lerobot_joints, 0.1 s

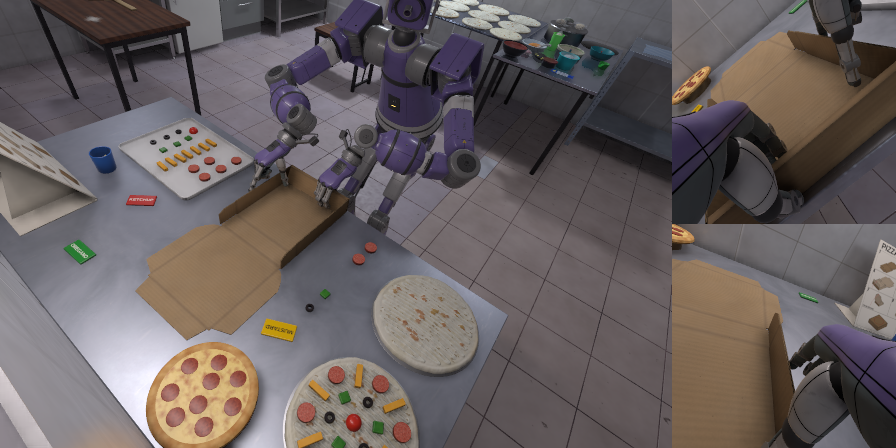R joints 87 27 -69 96 19 -80 85, 628 -62 38, 22 14 -97, 93 -33 16, 71, tips 15 -12 123, 15 104 124, 6 44 74, -10 40 66. L joints 80 39 -65 116 29 -80 60, 526 87 21, 5 -1 -100, -99 12 -5, 27, tips 16 -27 124, 21 -69 125, 4 -69 125, -12 -65 122. Torso joints 407. Base. Camera 1192 542 759, -59 -36 -72, -62 77 12
{"right_j1.pos": 87.3, "right_j2.pos": 26.9, "right_j3.pos": -68.9, "right_j4.pos": 95.6, "right_j5.pos": 19.0, "right_j6.pos": -79.9, "right_j7.pos": 85.0, "right_grip.pos": 74, "right_thumb_x.pos": 14.8, "right_thumb_y.pos": -12.1, "right_thumb_z.pos": 123.0, "right_index_x.pos": 15.5, "right_index_y.pos": 104.3, "right_index_z.pos": 124.1, "right_middle_x.pos": 6.0, "right_middle_y.pos": 43.6, "right_middle_z.pos": 74.2, "right_ring_x.pos": -10.0, "right_ring_y.pos": 40.2, "right_ring_z.pos": 66.3, "left_j1.pos": 80.3, "left_j2.pos": 39.3, "left_j3.pos": -65.4, "left_j4.pos": 115.7, "left_j5.pos": 29.0, "left_j6.pos": -80.3, "left_j7.pos": 60.5, "left_grip.pos": 28, "left_thumb_x.pos": 15.8, "left_thumb_y.pos": -26.6, "left_thumb_z.pos": 123.7, "left_index_x.pos": 20.6, "left_index_y.pos": -68.5, "left_index_z.pos": 124.8, "left_middle_x.pos": 4.2, "left_middle_y.pos": -69.2, "left_middle_z.pos": 124.7, "left_ring_x.pos": -12.5, "left_ring_y.pos": -65.4, "left_ring_z.pos": 121.6, "t1.pos": 406.9, "forward.pos": 0.0, "left.pos": 0.0, "turn_left.pos": 0.0}

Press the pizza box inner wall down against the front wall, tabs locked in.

{"right_j1.pos": 84.7, "right_j2.pos": 26.8, "right_j3.pos": -71.9, "right_j4.pos": 97.4, "right_j5.pos": 7.4, "right_j6.pos": -78.9, "right_j7.pos": 89.7, "right_grip.pos": 74, "right_thumb_x.pos": 14.6, "right_thumb_y.pos": -11.8, "right_thumb_z.pos": 123.1, "right_index_x.pos": 15.5, "right_index_y.pos": 105.7, "right_index_z.pos": 124.1, "right_middle_x.pos": 5.8, "right_middle_y.pos": 43.6, "right_middle_z.pos": 74.1, "right_ring_x.pos": -9.9, "right_ring_y.pos": 40.3, "right_ring_z.pos": 66.2, "left_j1.pos": 80.4, "left_j2.pos": 39.0, "left_j3.pos": -65.5, "left_j4.pos": 114.8, "left_j5.pos": 29.8, "left_j6.pos": -80.5, "left_j7.pos": 60.0, "left_grip.pos": 11, "left_thumb_x.pos": 15.8, "left_thumb_y.pos": -35.1, "left_thumb_z.pos": 122.2, "left_index_x.pos": 20.6, "left_index_y.pos": -63.7, "left_index_z.pos": 123.9, "left_middle_x.pos": 4.2, "left_middle_y.pos": -67.1, "left_middle_z.pos": 124.1, "left_ring_x.pos": -12.5, "left_ring_y.pos": -65.3, "left_ring_z.pos": 121.6, "t1.pos": 406.7, "forward.pos": 0.0, "left.pos": 0.1, "turn_left.pos": 0.0}
